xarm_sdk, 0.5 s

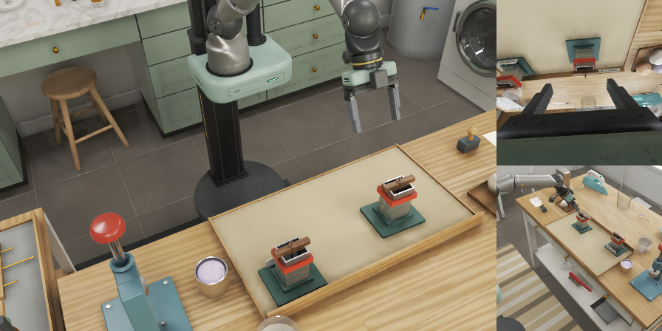R 735 70 243, 46 -4 -89, 5 100 -2, 92. Base. Camera 1377 -509 898, -68 28 -68, 43 90 -6
arm.set_servo_cartesian([735.0, 69.6, 243.0, -178.7, 27.6, 177.9])
arm.set_gripper_position(709)
base.move(0.0, 0.0, 0.0)

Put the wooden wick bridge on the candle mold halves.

finish()
